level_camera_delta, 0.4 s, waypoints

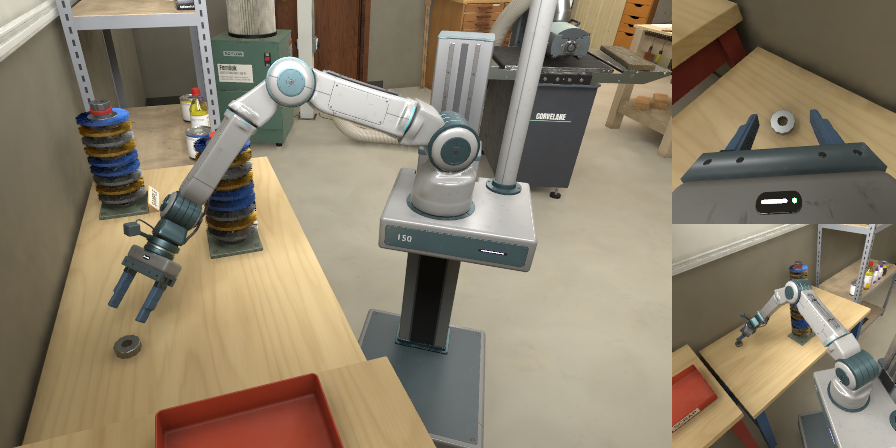R -411 642 718, -40 64 -65, -85 0 52, 74. Base. Camera 730, 1 52 85, 100 -1 0

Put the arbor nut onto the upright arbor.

R492525475500497500500 B500500500
